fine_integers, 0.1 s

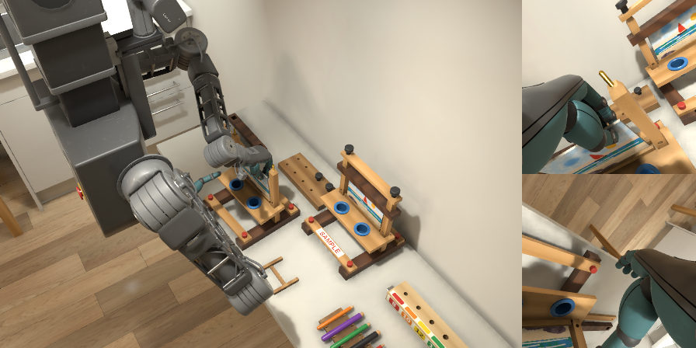R 262 59 187, 89 29 -36, -46 46 -76, 96, tips 15 -31 112, 21 124 112, 4 124 113, -13 124 109. L 414 -36 220, 14 3 -99, -98 -12 -14, 0, tips 15 -40 124, 24 -53 125, 6 -55 125, -10 -43 55. Base. Camera -114 -946 1366, 34 59 -73, 85 -53 -3
26224,5888,18693,-11580,15803,-4212,9600,1525,-3082,11183,2134,12405,11195,392,12445,11326,-1279,12447,10936,41351,-3577,21982,-22655,19967,-1249,0,1486,-3978,12401,2367,-5339,12517,562,-5455,12465,-1004,-4342,5523,0,0,0

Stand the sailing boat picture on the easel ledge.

26228,5876,18694,-11581,15803,-4212,9600,1521,-3070,11188,2130,12474,11137,396,12448,11320,-1268,12388,11007,41450,-3580,21482,-22650,19973,-1241,0,1635,-5437,11874,2178,-4525,12203,545,-4797,12139,-1002,-4345,5516,0,-2,1
